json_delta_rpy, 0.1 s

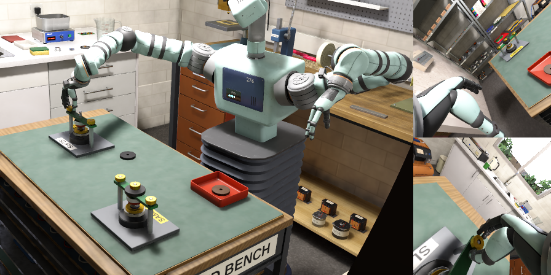R 555 -415 128, 0 0 -100, -13 -99 0, 32, tips 12 17 104, 20 62 105, 5 62 105. L 397 459 282, 0 0 -100, -100 0 0, 81, tips 13 10 103, 18 -89 104, 3 -90 105. Camera 1547 996 767, -72 -57 -40, -64 76 7

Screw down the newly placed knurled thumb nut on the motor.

{"right": {"position": {"x": 0.3, "y": 0.4, "z": -0.3}, "rotation": {"roll": 0.0, "pitch": 0.0, "yaw": 2.5}, "grip": 0.42}}
